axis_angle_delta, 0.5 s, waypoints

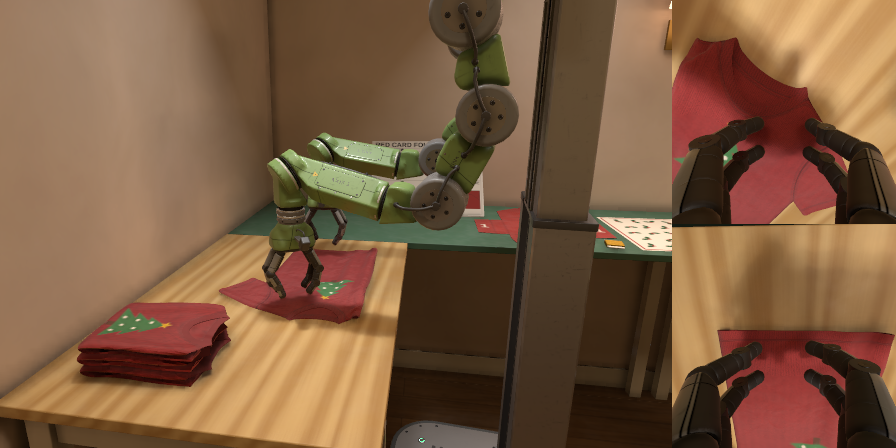R 450 -184 52, 0 -1 -100, -99 -10 0, 47, tips 19 -31 146, 18 31 146, -18 31 146, -18 -32 146. L 413 172 50, 0 0 -100, 79 62 0, 45, tips 18 30 146, 18 -30 146, -18 -30 146, -18 31 146. Base. Camera 58 1087 467, 26 -93 -27, -96 -27 -1

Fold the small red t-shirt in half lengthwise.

right position: 3.0 0.3 -0.9; rotation: 0.22 -0.97 0.13 0.1; gripper: 4.7; thumb: 0.0 0.0 0.0; index: 0.0 0.0 0.0; middle: 0.0 0.0 0.0; ring: 0.0 0.0 0.0
left position: 3.0 0.2 -0.8; rotation: 0.00 -0.01 -1.00 32.4; gripper: 4.5; thumb: 0.0 0.0 0.0; index: 0.0 0.0 0.0; middle: 0.0 0.0 0.0; ring: 0.0 0.0 0.0
base: 0.0 0.0 0.0
